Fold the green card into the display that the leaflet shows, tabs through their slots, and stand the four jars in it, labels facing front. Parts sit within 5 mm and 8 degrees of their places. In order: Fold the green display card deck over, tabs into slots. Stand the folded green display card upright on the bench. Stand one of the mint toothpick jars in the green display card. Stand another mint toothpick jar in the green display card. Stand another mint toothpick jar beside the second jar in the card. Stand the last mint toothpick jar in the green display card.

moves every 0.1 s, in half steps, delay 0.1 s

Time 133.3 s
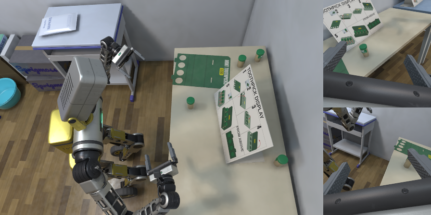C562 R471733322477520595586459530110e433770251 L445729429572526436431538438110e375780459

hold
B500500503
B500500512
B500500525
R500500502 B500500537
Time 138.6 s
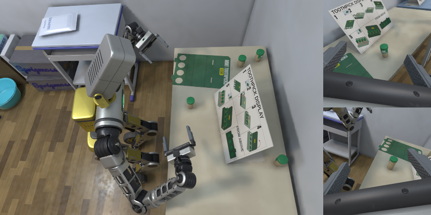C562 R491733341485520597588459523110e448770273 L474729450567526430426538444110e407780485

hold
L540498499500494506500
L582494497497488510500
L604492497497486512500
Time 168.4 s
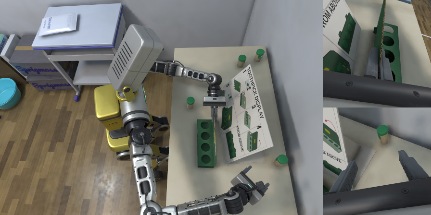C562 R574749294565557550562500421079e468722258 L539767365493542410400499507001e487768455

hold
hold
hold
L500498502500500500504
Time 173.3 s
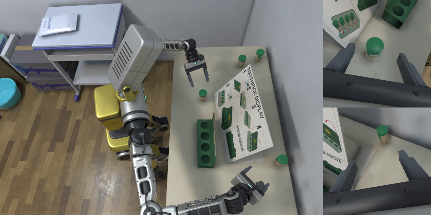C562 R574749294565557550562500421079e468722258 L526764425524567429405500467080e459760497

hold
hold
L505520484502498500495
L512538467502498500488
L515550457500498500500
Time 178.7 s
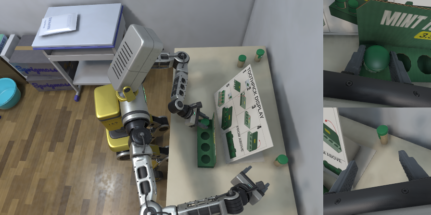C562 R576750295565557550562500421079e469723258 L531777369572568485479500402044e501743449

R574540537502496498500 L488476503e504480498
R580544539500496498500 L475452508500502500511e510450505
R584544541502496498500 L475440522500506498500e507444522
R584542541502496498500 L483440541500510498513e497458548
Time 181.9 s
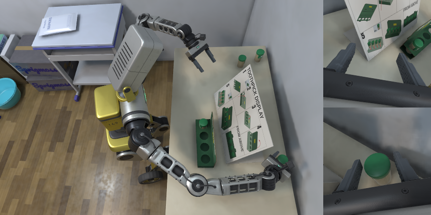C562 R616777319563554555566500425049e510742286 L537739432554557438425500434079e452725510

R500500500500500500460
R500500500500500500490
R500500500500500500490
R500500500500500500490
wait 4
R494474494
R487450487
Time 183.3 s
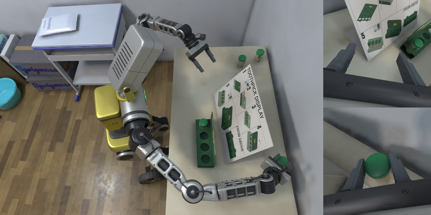C562 R608765312562554556567500426044e500736275 L537739432554557438425500434079e452725510

R439482450500494500500
R452486461
R473494480
R492498494
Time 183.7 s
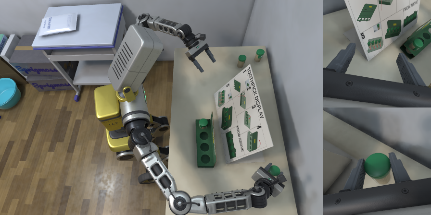C562 R596762302561555558569500428044e491733267 L537739432554557438425500434079e452725510

hold
hold
B500500499
B499500493
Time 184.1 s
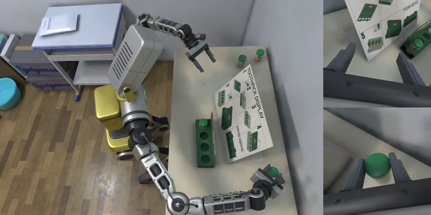C562 R596762302561555558569500428044e491733267 L537739432554557438425500434079e453725510

B498500482
R498500498 B496500468
R498500496 L500500498 B494500455
B493500444
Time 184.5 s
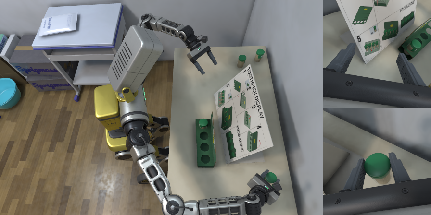C562 R587762287565555552563500422044e479733262 L539739422548557434419500441079e462725507

R498500498 L500500498 B492501435
R498500498 B491501429
B490501425
B490500424
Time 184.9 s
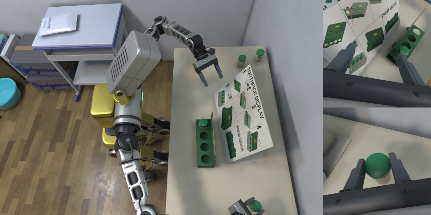C562 R564762260574555540548500412044e449733254 L542739401536557426410500457079e484725497

B491500426
L500500500 B491501430
L500500500 B492501436
B493500444
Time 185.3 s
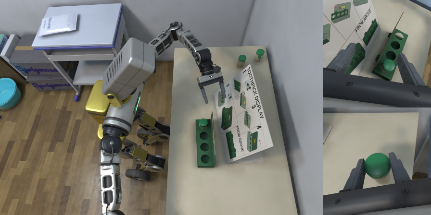C562 R526762230581554521525500403044e417733252 L538739373517557420402500479079e503725482

B494500454
R502500502 B496500467
L500500504 B498500480
R504500502
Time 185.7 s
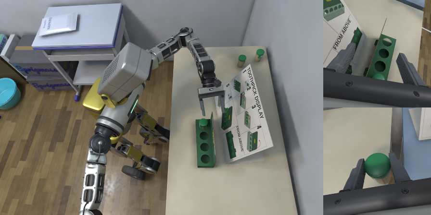C562 R508762221583554513515500401044e402733253 L535739362509557419401500490079e511725473

R504502500 L502500502
hold
hold
hold
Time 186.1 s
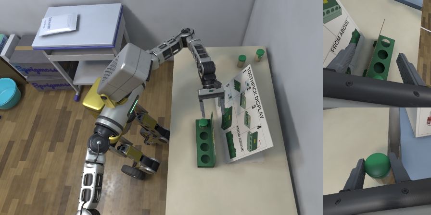C562 R508762221583555512515500401044e402733253 L535739361508557419401500490079e511725474

R507482522500486500500
R513468547500472500500
R523472576500462500500
R530490594500460500500
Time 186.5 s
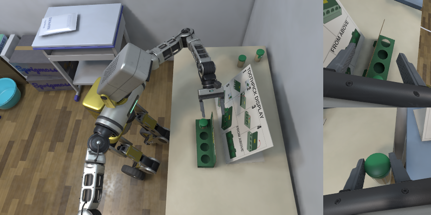C562 R510758227580555523528500404044e406733253 L535739361508557419401500490079e511725474

R532502602500460500500
R531506604500462500500
R531508604502464500500
R531508604502464500500
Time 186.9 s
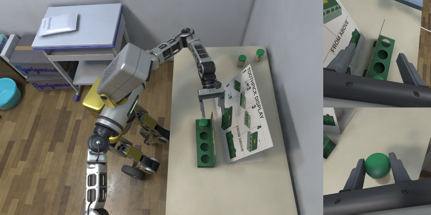C562 R516758250570555545554500416044e413736254 L535739361508557419400500490079e511725473

R530510602500462500500
R530510602500462498500
R528510600500464500500
R528514596500464500500e563504516
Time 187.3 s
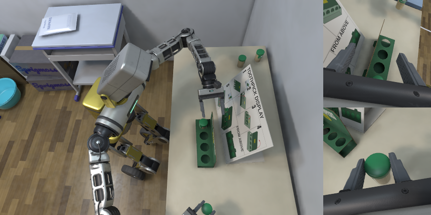C562 R523761274553554565577500437044e425739256 L535739361508557419400500490079e511725473

R527526582500462500500
R524540566500462500500
R518556539500468500500
R511560515500476500500
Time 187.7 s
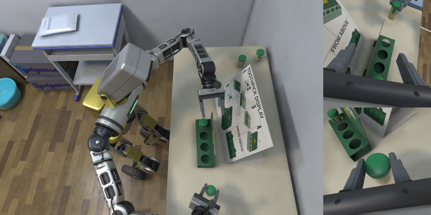C562 R528767288536554576591500458044e440742262 L535739361508557419401500490079e511725473

R506552502500484500500
R504540500500492500500
R502522498
hold
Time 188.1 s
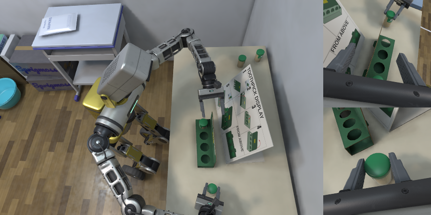C562 R529777289528554579594500467044e445745266 L535739361508557419400500490079e511725473

hold
R500500500
R500500500500498500514
hold
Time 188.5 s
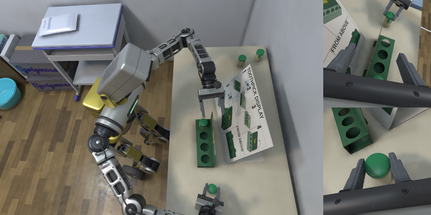C562 R529777289527554580595500468058e445744267 L535739361508557419400500490079e511725473

R500500500500500500500
hold
R498496496500500500508
R493480478
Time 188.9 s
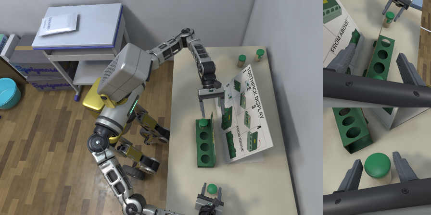C562 R529777288527554580595500468066e445744267 L535739361508557419400500490079e511725473

R485460455500502500510
R477448444500508500500
R479448447500516500500
R486466473498532502500
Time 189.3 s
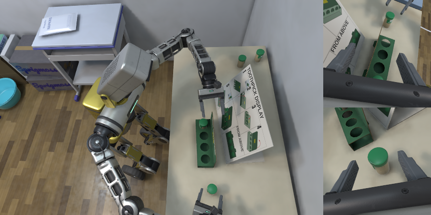C562 R525767278532554578592500462076e441740263 L535739361508557419400500490079e511725473

R494486500498546502503
R495496516498552502500
R495498518498554502500
R495498518498556504500
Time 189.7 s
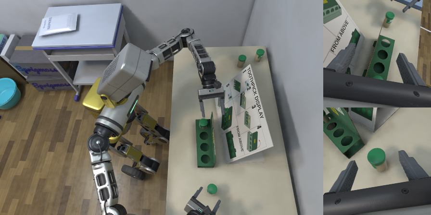C562 R524766280557557560572500431079e422740256 L535739361508557418400500490079e511725473

R495498518498556504500
R493498518500554502500
R493498518500550502500
R493498516500548502500
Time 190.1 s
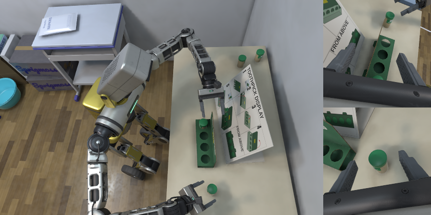C562 R523765283574559532540500408079e411735254 L535739361508557419400500490079e511725473

R493498514500548502500
R491498513500548502500e506512502
R489500513500552504500
R489500513500556504500
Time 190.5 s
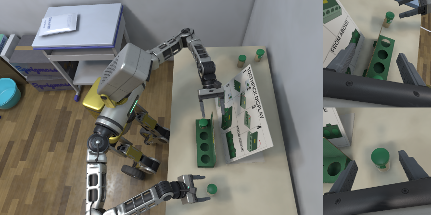C562 R520765287579561504505500400079e412736254 L535739361508557419400500490079e511725473

R489496511500556502500
R489496511500552500500
R492498507500532500500
R498500502500512500500
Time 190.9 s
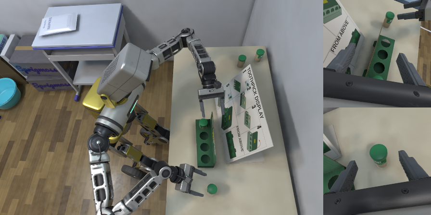C562 R518764289576561477471500404079e422740256 L535739361508557419400500490079e511725473

R500500498
hold
R502504498500500502497
R516518493
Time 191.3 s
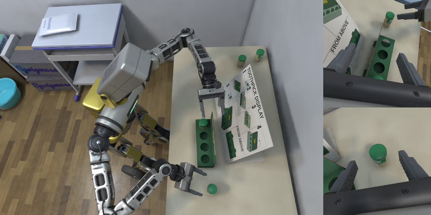C562 R518765289575561476470500405076e422740256 L535739361508557419400500490079e511725473

R533534490500500500492
R545546487
R547548485500502500492
R541542487e523512510
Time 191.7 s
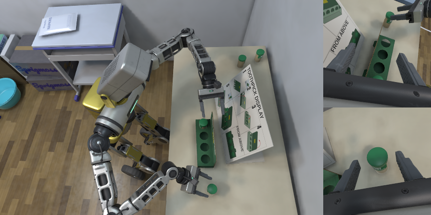C562 R527773286575562476469500405060e427745258 L535739361508557419401500490079e511725474

R531530490
R516514493
hold
R500500500
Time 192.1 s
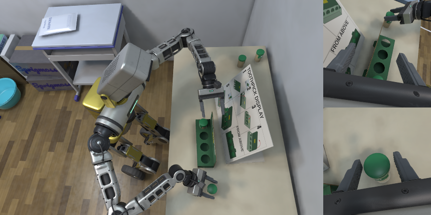C562 R531778285575562476469500405060e429746259 L535739361508557419400500490079e511725474

R500500500500500500460
R500500500500500500460
R500500500500500500460
R500500500500500500490
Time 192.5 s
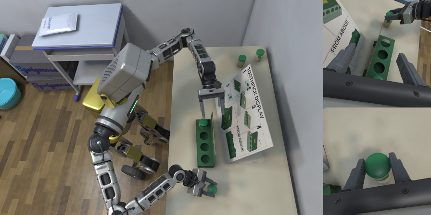C562 R531778285575562475469500405044e429746259 L535739361508557419400500490079e511725474

R500500500500500500490
R500500500500500500490
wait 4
R499466508500488500500
R499434516500474500500
R498424534500466500500
R494436556502462500500
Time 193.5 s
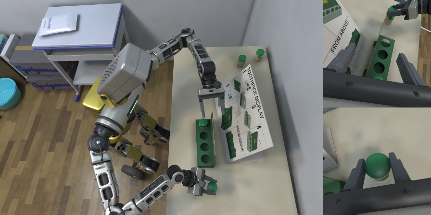C562 R531767288578562487484499401044e427740257 L535739361508557419400500490079e511725474

R489458585502460500500
R483480605500462500500
R485494617500462500500e528498508
R487498613500462500500e531498510
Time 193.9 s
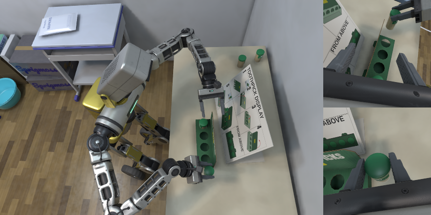C562 R528761310578562510513500401044e431738258 L535739361508557419400500490079e511725474

R496510590500464500500e529504512
R508520563500470500500
R510516531502482500500
hold
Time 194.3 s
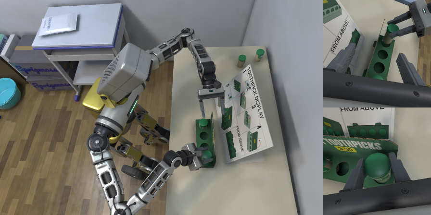C562 R528764324574562527534500406044e436740260 L535739361508557419400500490079e511725474

hold
hold
R500510502498496498500
R498520502498494498500
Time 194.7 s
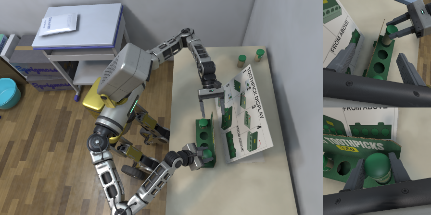C562 R528764324574561528535500406044e435740260 L535739361508557419400500490079e511725474

R498526500500496500500
R500530500
R500538500
R500544500
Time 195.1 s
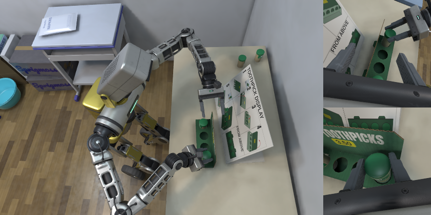C562 R528771324573561529537500407044e434743260 L535739361508557419400500490079e511725474

R500538500
R500526500
R500512500
R500504500
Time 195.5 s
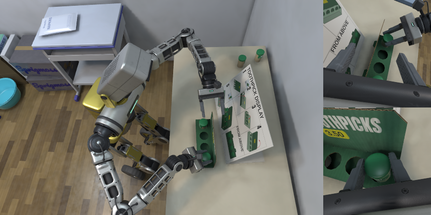C562 R528777324573561529537500407044e433746261 L535739361508557419400500490079e511725474

hold
hold
R500502500500500500510 L513502541500484500500
R500502500500500500507 L527504584500466500500
R498500502 L533504606500458500500
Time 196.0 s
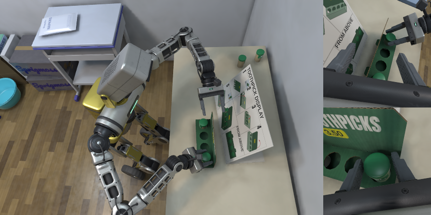C562 R528777324574561529537500407051e433747261 L538739370518557420402500478079e505725481

R498496500 L533506606500456500500
R488478493 L535510606500456500500
R477458490e483470485 L537514609500456500500
R469448488 L539516609500454500500
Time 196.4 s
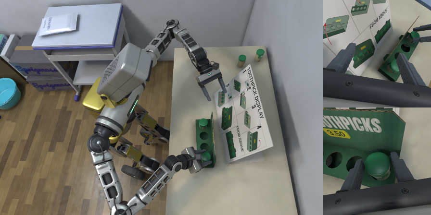C562 R525773323574561529537499407051e431744259 L545741393543557430415500448079e488724494

R466448492500498500515 L539518607500454502500
R467450512500490502500 L539522607502454502500
R469454540500482502513 L541524607502454500500
R474472568500472502500 L543526607500454500500e453500517
